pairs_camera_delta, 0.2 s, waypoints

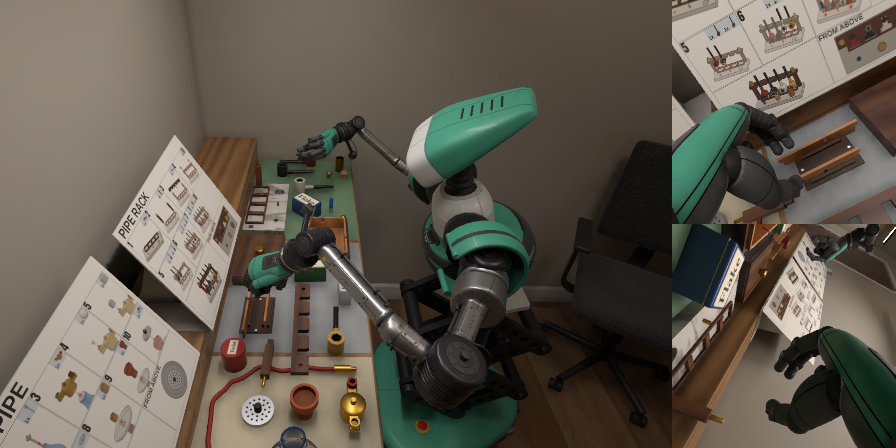R -117 -236 1486, -98 19 7, 5 55 -83, 32, tips 15 23 124, 23 70 125, 7 70 125, -10 40 66, -21 39 60. L -153 139 1007, -5 63 78, 100 4 3, 32, tips 15 -23 124, 24 -69 125, 6 -70 125, -10 -40 66, -21 -39 60. Base. Camera 867, 5 -81 -59

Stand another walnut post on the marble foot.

R: position x=+48 y=-8 z=-25 rotation rx=-0.2 ry=-0.2 rz=-0.3 grip=-1 thumb thumb_x=+0 thumb_y=+0 thumb_z=+0 index index_x=+0 index_y=+0 index_z=+0 middle middle_x=+0 middle_y=+0 middle_z=+0 ring ring_x=+0 ring_y=+1 ring_z=-1 little little_x=+0 little_y=+0 little_z=+0 | L: position x=+0 y=+53 z=-21 rotation rx=+3.6 ry=+0.1 rz=+0.1 grip=+1 thumb thumb_x=-1 thumb_y=+0 thumb_z=+0 index index_x=+0 index_y=-1 index_z=-1 middle middle_x=+0 middle_y=+0 middle_z=+0 ring ring_x=+0 ring_y=+0 ring_z=+1 little little_x=+0 little_y=+0 little_z=+0 | base forward=+0 left=+0 turn_left=+0.0
